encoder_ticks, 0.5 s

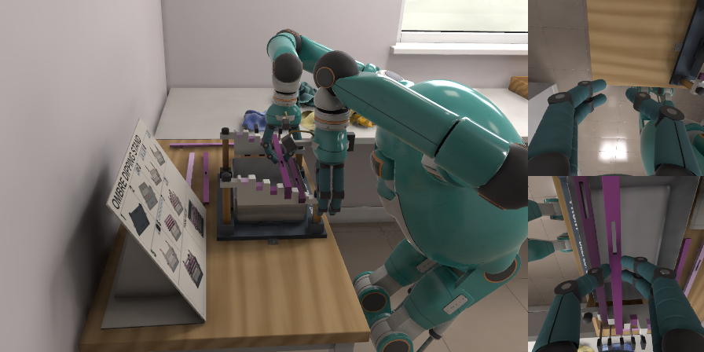R joints 135 51 -79 111 -71 89 -92, 423 -28 145, 3 -1 -100, 100 1 3, 11, tips 0 -14 145, 12 13 146, -12 13 147. L joints 137 108 -78 115 -63 108 -48, 388 367 229, 0 0 -100, 1 -100 0, 27, tips 0 23 146, 12 -22 147, -12 -21 146. Torso joints 355. Base. Camera 562 1111 648, -8 -89 -44, -100 7 3
3578,2632,1151,3309,1242,3062,1003,11,0,-14,145,12,13,146,-12,13,147,3601,3271,1162,3361,1331,3276,1505,27,0,23,146,12,-22,147,-12,-21,146,355,0,0,2048

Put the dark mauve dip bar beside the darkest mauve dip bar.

3564,2630,1145,3319,1225,3050,1005,0,0,1,138,12,1,142,-12,0,142,3601,3271,1162,3361,1331,3276,1505,27,0,23,146,12,-22,146,-12,-21,146,355,0,0,2048
